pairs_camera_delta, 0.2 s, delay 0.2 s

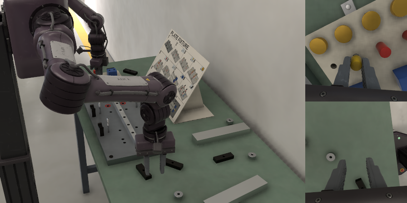R 6 205 1226, 0 86 50, -99 8 -14, 34. L -255 -110 1972, 0 86 51, 19 -50 85, 18. Base. Camera 963, 0 -86 -50

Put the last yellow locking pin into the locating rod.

R: position x=+0 y=+0 z=+0 rotation rx=+0.1 ry=+0.0 rz=+0.0 | L: position x=+0 y=-5 z=-3 rotation rx=+0.1 ry=+0.0 rz=-0.1 grip=-18 | base forward=+0 left=+0 turn_left=+0.0
